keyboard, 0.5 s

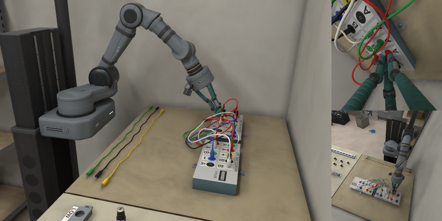R 227 446 1132, 53 85 -6, -84 53 11, 8. Base. Camera 1340, 0 36 93, 100 -1 0

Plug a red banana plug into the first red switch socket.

> r13 x8
